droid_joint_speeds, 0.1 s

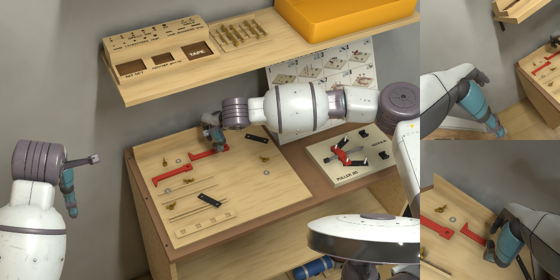R joints 139 26 -102 93 67 -69 72, 864 22 50, -1 0 -100, 100 3 -1, 8, tips 24 37 133, 26 77 135, 8 54 92. L joints 143 79 -68 106 87 -93 26, 643 495 317, 0 0 -100, -100 0 0, 119, tips 22 14 152, 30 -130 154, 6 -130 154. Torso joints 281. Base. Camera -136 444 1195, 64 -26 -72, -40 -92 -2

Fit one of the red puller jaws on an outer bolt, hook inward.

[-0.08, -0.08, -0.02, -0.03, -0.10, -0.03, 0.16, 0.92, 0.000, 0.000, 0.000, 0.000, 0.000, 0.000, 0.000, 0.000, 0.000, 0.00, 0.00, 0.00, -0.01, 0.00, 0.01, -0.01, 0.00, 0.000, 0.000, 0.000, 0.000, 0.000, 0.000, 0.000, 0.000, 0.000, 0.000, 0.000, 0.000, 0.00]
